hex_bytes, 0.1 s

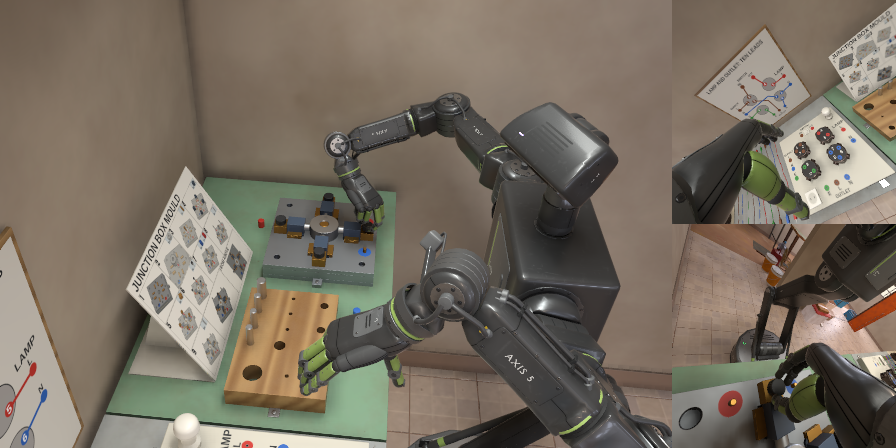R 114 1079 1326, 0 100 0, 71 0 -71, 20, tips 14 29 124, 24 65 126, 5 63 125, -10 43 56, -22 42 51. L 45 703 544, 0 100 0, 100 0 -9, 96, tips 15 12 123, 21 -106 124, 4 -106 125, -13 -107 122, -28 -104 102. Base. Camera 1173, 2 63 77, 100 -3 0

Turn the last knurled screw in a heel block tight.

8007FD806802801A84F3C8008008008008008008008008008008008008008008008078007FE800800800000800800800800800800800800800800800800800800800800800800
